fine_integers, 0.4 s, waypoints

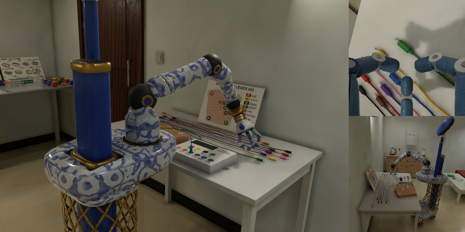R 604 -203 53, -2 -58 -81, 2 81 -58, 24, tips 0 -20 132, 17 10 132, -17 10 132. Base. Camera -685 -889 614, 69 67 -28, 70 -72 3
60444,-20347,5272,-424,-29780,9508,2388,0,-1999,13208,1742,1024,13233,-1699,979,13241,0,0,0

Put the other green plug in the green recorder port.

60169,-24806,1614,-201,-29891,9700,2388,0,-2078,13207,1717,1016,13228,-1703,966,13259,-3,10,2
